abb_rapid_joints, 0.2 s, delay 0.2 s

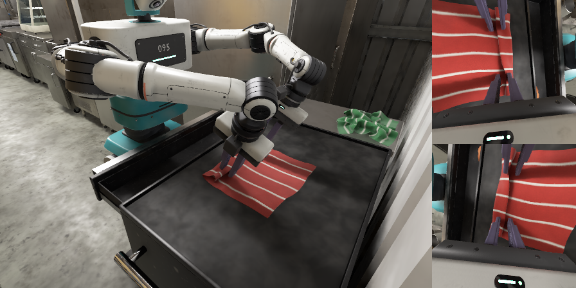R joints 99 21 -109 60 -52 92 -52, 495 -118 991, -38 20 -90, 92 0 -39, 21. L joints 97 8 -106 52 -51 91 -47, 496 26 991, -38 -21 -90, -92 0 39, 20. Torso joints 401. Base. Camera 780 -538 1382, -52 67 -53, 79 61 0
T_ROB_R: MoveAbsJ [99.2,20.8,-108.6,60.5,-51.9,92.2,-51.8], vmax, fine, tool0;
T_ROB_R: g_MoveTo 20.7;
T_ROB_L: MoveAbsJ [97.1,7.9,-106.2,51.7,-51.0,91.4,-47.0], vmax, fine, tool0;
T_ROB_L: g_MoveTo 20.2;
Set_torso [400.5];
Set_base [0.0,0.0,0.0];

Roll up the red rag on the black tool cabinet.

T_ROB_R: MoveAbsJ [102.8,24.9,-108.5,69.8,-56.0,85.4,-48.5], vmax, fine, tool0;
T_ROB_R: g_MoveTo 26.7;
T_ROB_L: MoveAbsJ [101.1,12.1,-106.4,62.0,-54.8,84.2,-43.2], vmax, fine, tool0;
T_ROB_L: g_MoveTo 26.2;
